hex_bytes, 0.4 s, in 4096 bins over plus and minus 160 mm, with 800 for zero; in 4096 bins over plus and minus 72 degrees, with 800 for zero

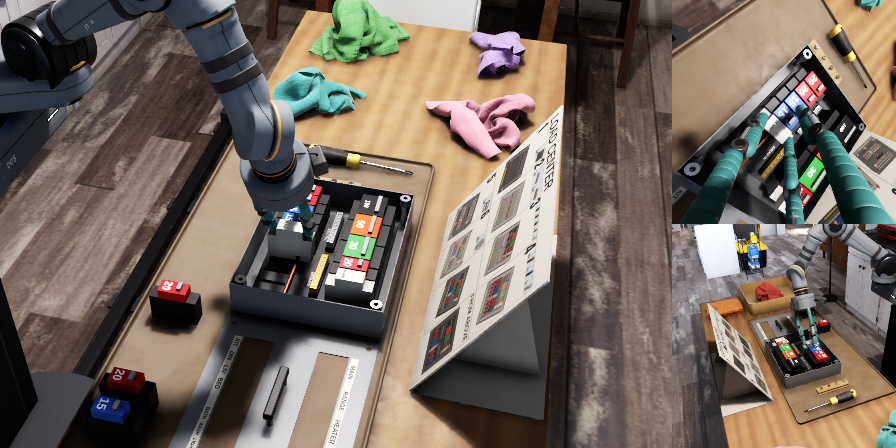R -44 899 1070, 11 88 46, 19 -47 86, 51. Base. Camera 1837, 2 65 76, 100 -3 0

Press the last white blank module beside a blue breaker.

8017E982A800800800E85800800800
